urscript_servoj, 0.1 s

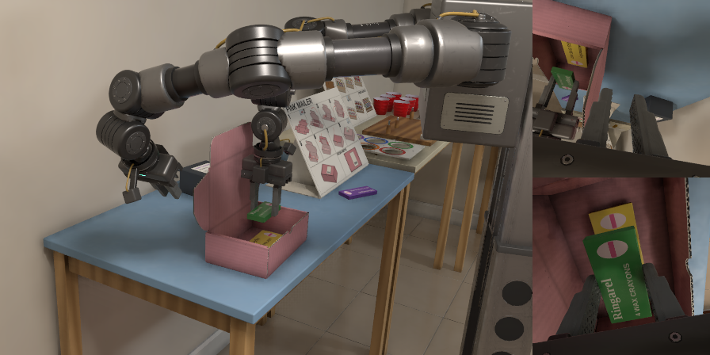R joints 85 -13 -113 76 -68 0 103, 464 69 105, 0 0 -100, -97 23 0, 43. L joints 88 27 -119 46 -53 61 20, 629 257 194, -17 -66 -73, 97 -22 -2, 20. Torso joints 835. Base. Camera 208 1336 629, 19 -93 -33, -98 -21 5
servoj([1.4852, -0.2299, -1.9649, 1.3181, -1.1872, 0.0060, 1.7967]) # right
rq_move(154) # right
servoj([1.5416, 0.4716, -2.0826, 0.8017, -0.9298, 1.0706, 0.3476]) # left
rq_move(208) # left
set_torso([0.835])
set_base([0.000, 0.000, 0.0000])

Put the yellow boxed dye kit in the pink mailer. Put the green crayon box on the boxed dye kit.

servoj([1.4247, -0.2530, -2.0233, 1.2396, -1.1319, -0.0078, 1.7545]) # right
rq_move(168) # right
servoj([1.5404, 0.4700, -2.0852, 0.7976, -0.9281, 1.0737, 0.3470]) # left
set_base([0.000, 0.000, -0.0003])
